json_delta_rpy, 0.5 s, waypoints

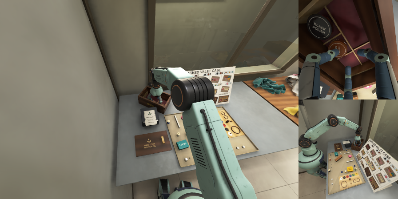R 582 204 54, -2 -7 -100, 10 -99 6, 54, tips 0 -35 147, 30 17 146, -31 17 146. Base. Camera 51 217 665, 66 6 -75, 9 -100 0

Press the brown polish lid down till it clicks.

{"arm": {"position": {"x": 0.0, "y": -3.3, "z": -12.6}, "rotation": {"roll": -1.1, "pitch": -1.0, "yaw": 0.0}, "grip": 0.39, "index": {"index_x": 0.5, "index_y": 0.5, "index_z": 0.0}, "middle": {"middle_x": 0.6, "middle_y": 0.6, "middle_z": -0.1}}, "base": {"forward": 0.1, "left": 0.0, "turn_left": 0.0}}
